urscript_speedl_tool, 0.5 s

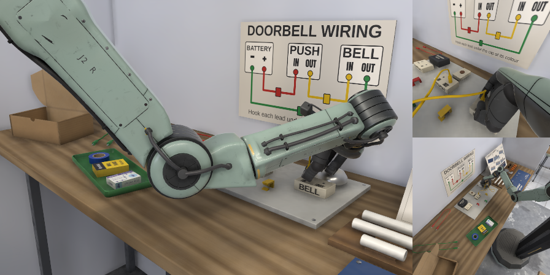R 234 334 804, -40 88 26, 47 -5 88, 0, tips 22 42 128, 24 68 131, 8 52 84, -13 48 75. Camera 377, 0 29 96, 100 0 0

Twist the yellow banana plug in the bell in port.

speedl(in_tool([-0.003, 0.002, 0.002, -0.64, -0.07, 1.17]), a=5)
rq_move(255)
set_thumb([0.000, 0.000, 0.000])
set_index([0.000, 0.000, 0.000])
set_middle([0.000, 0.000, -0.012])
set_ring([0.000, 0.002, -0.008])
